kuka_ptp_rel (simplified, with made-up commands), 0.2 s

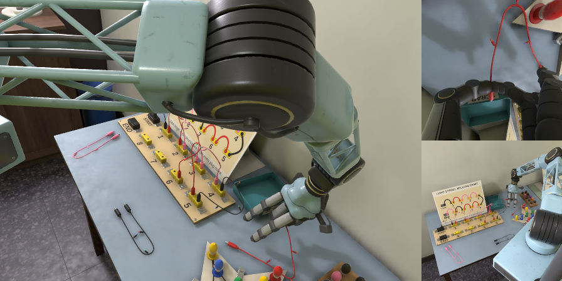R joints 70 79 38 75 138 -49 19, 591 -507 52, 1 22 -98, -73 67 14, 0, tips 0 -12 158, 30 101 174, 0 6 161, -30 103 173. Torso joints 707. Base. Camera -15 -559 751, 70 36 -61, 52 -85 9

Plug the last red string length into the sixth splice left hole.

PTP_REL {A1 0.38, A2 -1.39, A3 0.56, A4 1.00, A5 0.24, A6 -0.68, A7 0.33}
SET_thumb({thumb_x 0.0, thumb_y -1.1, thumb_z 1.1})
SET_middle({middle_x 0.0, middle_y 0.1, middle_z 1.2})
SET_ring({ring_x 0.0, ring_y -2.0, ring_z 0.3})
